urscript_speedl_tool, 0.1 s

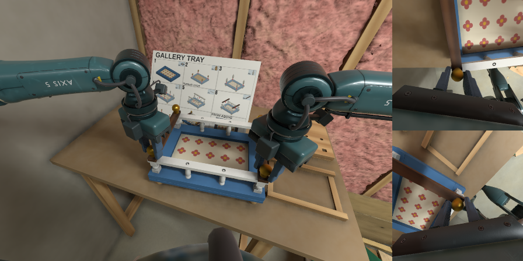R 160 329 238, 0 100 1, 52 1 -85, 32. L -112 331 300, 0 100 0, 84 0 -55, 32. Base. Head 7 41. Camera 481, 0 66 75, 100 0 0

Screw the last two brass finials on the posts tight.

speedl(in_tool([0.000, 0.000, 0.000, 0.00, 0.00, 0.06]), a=5) # right
rq_move(208) # right
speedl(in_tool([0.000, 0.000, 0.000, 0.00, 0.00, -0.11]), a=5) # left
rq_move(208) # left
set_base([0.000, 0.000, 0.00])
set_head([0.00, 0.00])
